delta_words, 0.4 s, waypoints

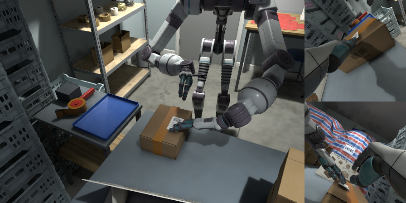R 129 719 956, -23 53 -82, -14 -85 -51, 18, tips 22 39 153, 29 78 155, 6 77 154. L 171 849 762, -24 97 -6, 93 21 -31, 35, tips 73 -128 92, 38 -177 120, 6 -189 126. Base. Camera 913, -3 62 79, 100 5 0

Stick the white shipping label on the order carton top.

R left 48 up 6 away 21 tipaway 0 open 15t500491500i500508500m500509500 L right 4 up 18 away 5 tipnear 1 tipright 2 close 5t500500500i499506507m501502503 B500500500
